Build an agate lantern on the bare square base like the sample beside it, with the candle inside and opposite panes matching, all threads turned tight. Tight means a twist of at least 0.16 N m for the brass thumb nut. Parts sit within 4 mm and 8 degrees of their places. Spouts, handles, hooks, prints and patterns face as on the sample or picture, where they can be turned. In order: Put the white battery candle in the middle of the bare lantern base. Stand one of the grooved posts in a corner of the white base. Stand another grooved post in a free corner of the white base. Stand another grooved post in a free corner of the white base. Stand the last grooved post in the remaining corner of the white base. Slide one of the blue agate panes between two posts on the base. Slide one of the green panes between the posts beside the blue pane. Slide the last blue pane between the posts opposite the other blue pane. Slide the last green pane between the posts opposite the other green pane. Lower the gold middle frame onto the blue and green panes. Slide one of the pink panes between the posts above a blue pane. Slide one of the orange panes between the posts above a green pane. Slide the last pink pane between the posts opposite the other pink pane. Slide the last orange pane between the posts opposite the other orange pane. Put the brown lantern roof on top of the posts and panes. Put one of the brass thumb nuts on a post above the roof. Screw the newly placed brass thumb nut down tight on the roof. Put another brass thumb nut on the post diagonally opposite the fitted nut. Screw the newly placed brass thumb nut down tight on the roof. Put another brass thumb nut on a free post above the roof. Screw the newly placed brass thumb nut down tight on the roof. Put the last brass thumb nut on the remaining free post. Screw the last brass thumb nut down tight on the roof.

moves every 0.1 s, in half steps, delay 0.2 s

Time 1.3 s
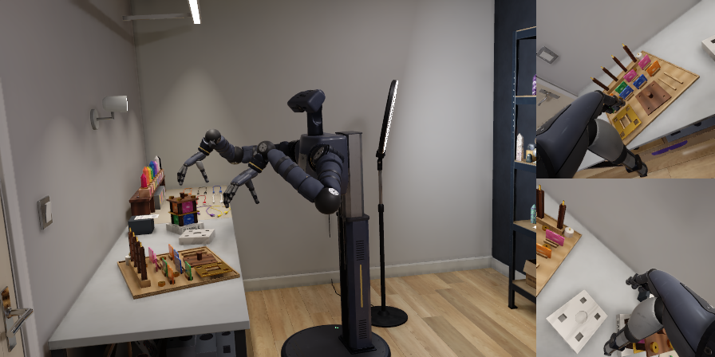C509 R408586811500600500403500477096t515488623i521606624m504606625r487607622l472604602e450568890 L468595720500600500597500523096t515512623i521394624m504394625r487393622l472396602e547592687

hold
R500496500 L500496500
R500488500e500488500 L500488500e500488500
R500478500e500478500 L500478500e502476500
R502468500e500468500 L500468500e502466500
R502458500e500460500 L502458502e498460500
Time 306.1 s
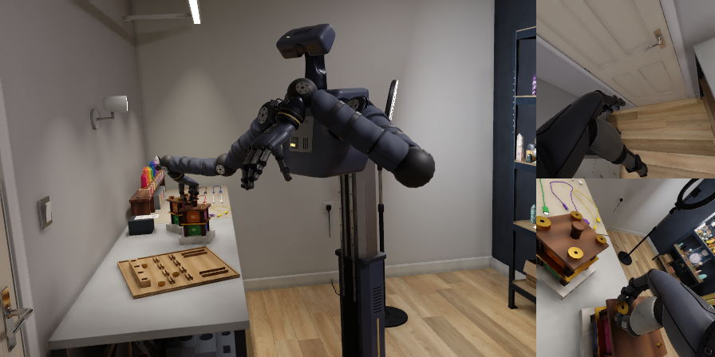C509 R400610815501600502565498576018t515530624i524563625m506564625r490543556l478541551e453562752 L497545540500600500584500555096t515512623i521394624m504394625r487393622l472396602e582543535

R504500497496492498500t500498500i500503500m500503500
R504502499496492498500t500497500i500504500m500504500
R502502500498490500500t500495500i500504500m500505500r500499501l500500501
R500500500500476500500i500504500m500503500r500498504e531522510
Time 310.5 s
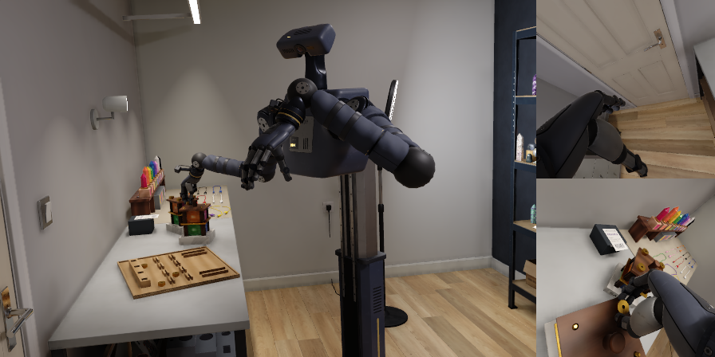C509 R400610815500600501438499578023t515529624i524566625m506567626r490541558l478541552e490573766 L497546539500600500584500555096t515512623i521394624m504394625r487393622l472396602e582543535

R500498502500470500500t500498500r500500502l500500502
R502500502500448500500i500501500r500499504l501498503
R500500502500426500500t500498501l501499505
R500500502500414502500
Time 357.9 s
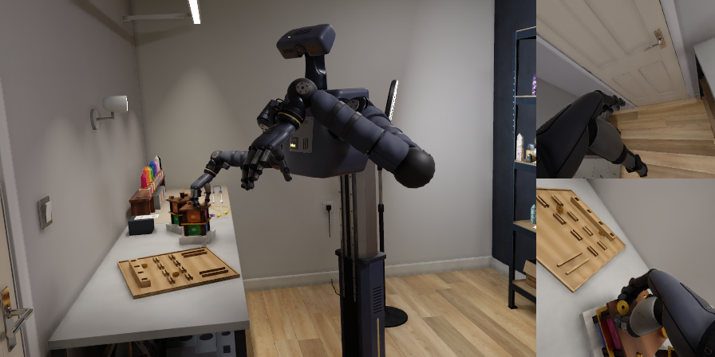C509 R418610794499600499418498443020t515529624i524564625m507565625r490540566l478539559e506562776 L497546539500600500584500555096t515512623i521394624m504394625r487393622l472396602e582543535

R502498500500578500500i499494498m500494498r500500497l501500498
R502500500500590500500r500500497l500500498e548528472
R502500498500594500500r500500497l500500498
R502500498498596500500r500500497l500500498e511548457
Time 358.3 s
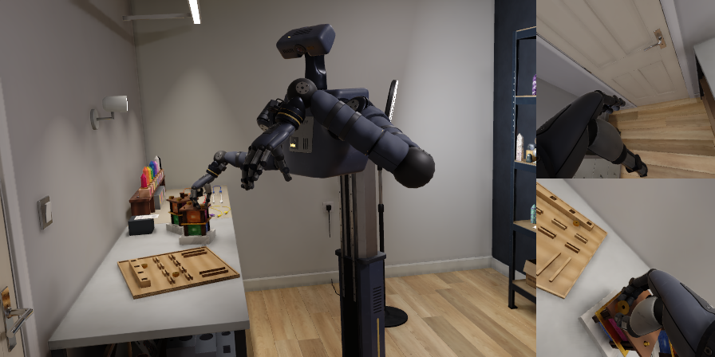C509 R418610795499600500401499486018t515530624i524563625m506564625r490540562l479540556e517566771 L497546539500600500584500555096t515512623i521394624m504394625r487393622l472396602e582543535

R500500498500598500500
R500500498500606500500r500501497l500501498
R500500498500612500500
R500500498500614498500
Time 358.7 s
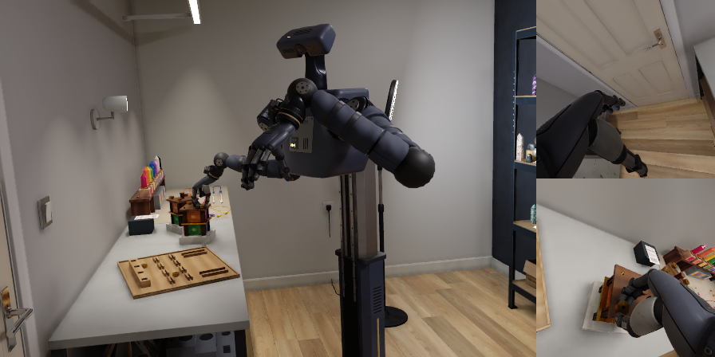C509 R418610794499600501417498556018t515530624i524563625m506564625r490540559l479540554e515578761 L497545540500600500584500555096t515512623i521394624m504394625r487393622l472396602e582543535

R500500498500616498500r499501499l500501498
R500500498498616498500
R500500498498610498500e385504465
R500500498501592496500r500501499
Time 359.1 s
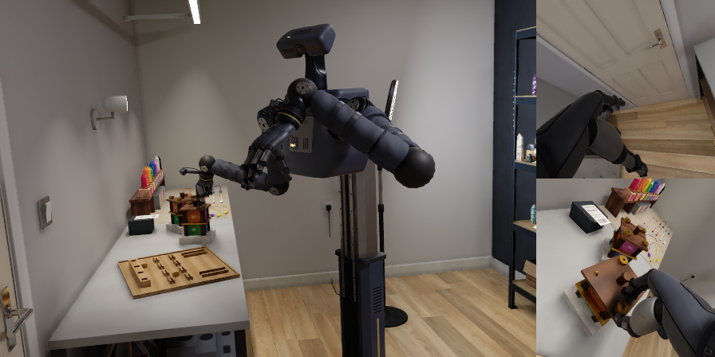C509 R418610794498600502488498599018t515530624i524563625m506564625r490541557l478541552e494587749 L497546539500600500584500555096t515512623i521394624m504394625r487393622l472396602e582543535

R502498498501568496500i499495499m500495498
R502498498498536498500t500506499i500497500m500496499r500501499
Rr500501500
hold
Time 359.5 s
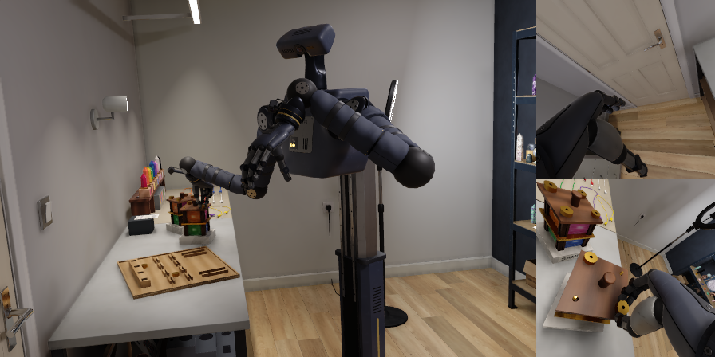C509 R417610794500600502547498588018t515530624i524563625m506564625r490542556l478541551e478586745 L497546540500600500584500555096t515512623i521394624m504394625r487393622l472396602e582543535

Rt501508498i499496499m500495498
Rt501505499i499498499m500497499
R500500500500496500500t500501500i500499500m500499500
R500500500500494500500t500499500i500501500m500501500
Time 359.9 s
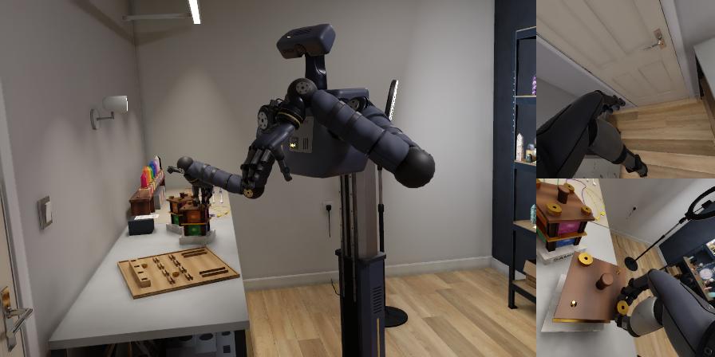C509 R418610794501600501549498587019t514530624i524563626m507564626r490543556l478541551e478585745 L497546540500600500584500555096t515512623i521394624m504394625r487393622l472396602e582543535

R502500498500492500500t500497500i500503500m500503500
R502500498500492500500t500496500i500504500m500504500
R500500500500494500500t500496500i500506500m500505500r500499501l500500501
R500500500500490500500m500503500r500498504l500499503
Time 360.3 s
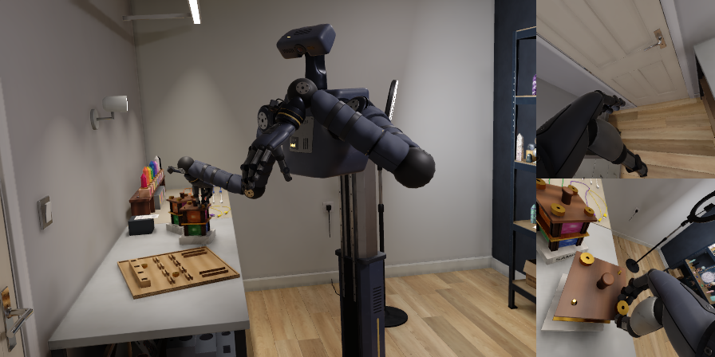C509 R418610794501600502545498589023t514528624i524565626m507566626r490543556l478541551e480586745 L497546539500600500584500555096t515512623i521394624m504394625r487393622l472396602e582543535

R500500500500476500500t501499500i500502500r500499504l501497504
R500498500500458500500r500499503l501498505
R502496500500430500500r500497504l500499503e573500527
R502494500500408500500r500498504l500500502
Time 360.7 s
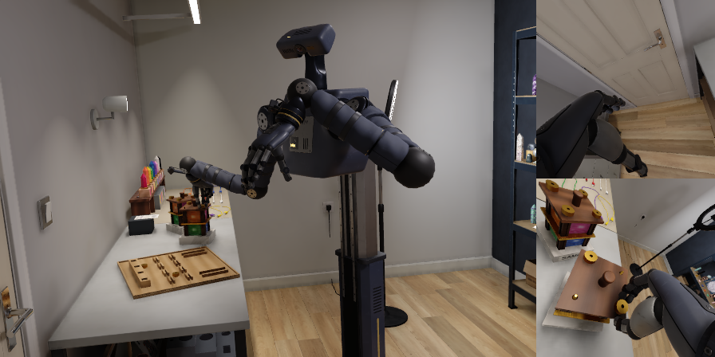C509 R418610794501600502532498595030t514525624i524570626m507570626r490541560l478539554e485587747 L497546539500600500584500555096t515512623i521394624m504394625r487393622l472396602e582543535

R504492501500402500500l500500502
R504490501500400502500r500500502e593476542
R502492500498398502500r500500502l501500502e589464548
R500494500500398500500r500501502e576454550
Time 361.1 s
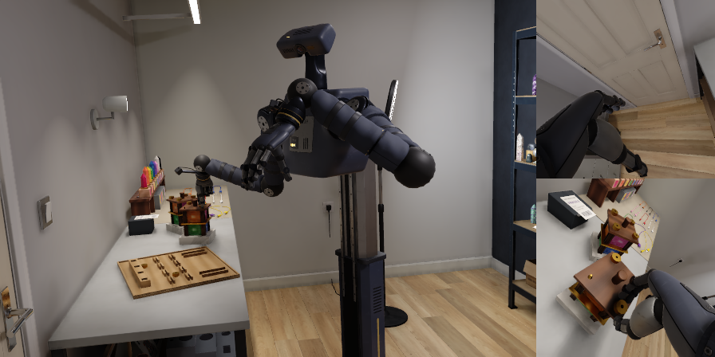C509 R418609794500600502466498594030t515524624i524569626m507570626r490539564l478539557e505584755 L497545539500600500584500555096t515512623i521394624m504394625r487393622l472396602e582543535

R500498502500400502500l500500502
R501502504498400502500l500500501
R499504504498402502500
R498506504500408502500e493450541
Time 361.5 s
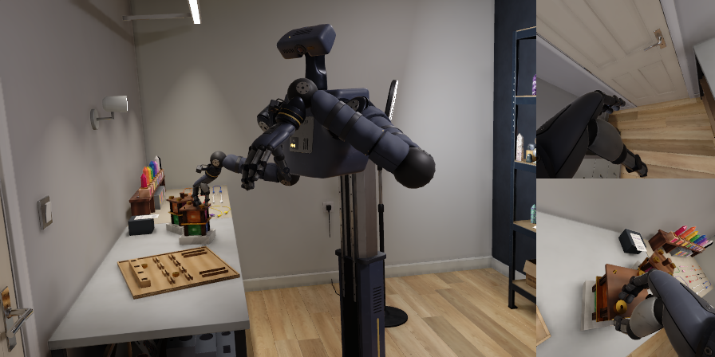C509 R418608794500600501410499544030t515524624i524569626m507570626r490540566l479539559e518572767 L497546539500600500584500555096t515512623i521394624m504394625r487393622l472396602e581543535

R498506504500422502500
R498506502500440502500
R498504500500466502500
hold
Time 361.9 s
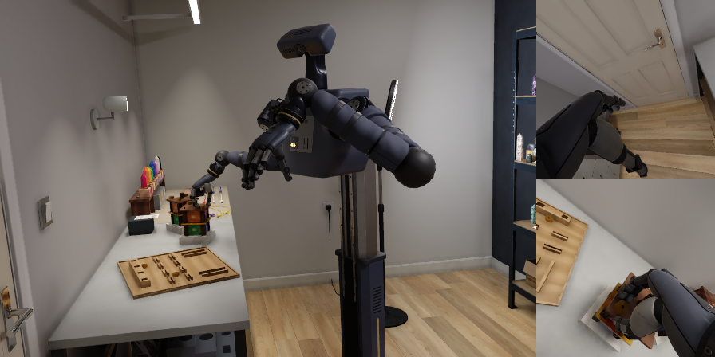C509 R418610795499600500402499482030t515524624i524569626m507570626r490540566l479539560e515564774 L497545540500600500584500555096t515512623i521394624m504394625r487393622l472396602e582543535

hold
hold
hold
R498500502498500500500t500505500i500494500m499494500
